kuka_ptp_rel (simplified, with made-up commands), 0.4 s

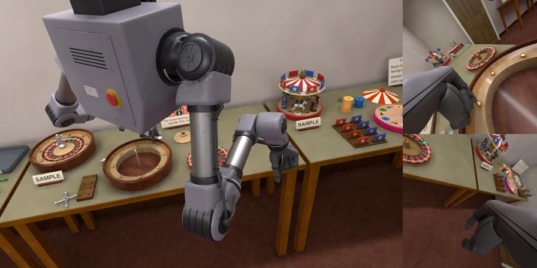R joints -30 11 138 0 -90 0, 242 -332 230, -32 -20 -93, 94 4 -33, 10, tips 15 29 124, 22 64 126, 5 44 74, -11 40 66, -27 38 59. L joints -19 39 92 86 -52 -77, 321 376 81, 9 -13 -99, -57 81 -16, 0, tips 21 -44 80, 20 -46 124, 5 -43 74, -11 -40 67, -27 -38 59. Torso joints 658. Base. Camera -399 -555 879, 63 53 -57, 58 -81 -10

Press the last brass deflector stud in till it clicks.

L: PTP_REL {A1 0.78, A2 -0.92, A3 -1.59, A4 -0.14, A5 -0.42, A6 -1.28}
